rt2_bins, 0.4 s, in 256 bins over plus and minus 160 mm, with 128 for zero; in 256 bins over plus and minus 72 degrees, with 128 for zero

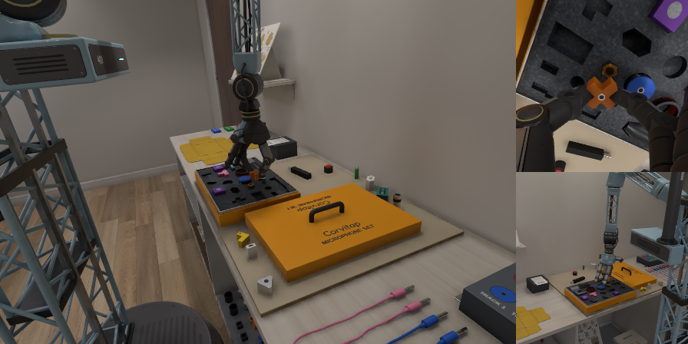R 513 153 868, -1 1 -100, -62 78 1, 25, tips 0 -26 176, 30 113 167, 0 22 178, -30 114 166. Base. Camera 353 -745 1242, 17 91 -39, 97 -22 -9

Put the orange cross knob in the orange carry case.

0 77 75 127 128 128 153 239 128 128 128 128 128 128 128 128 128 128 128 128 128 128 128
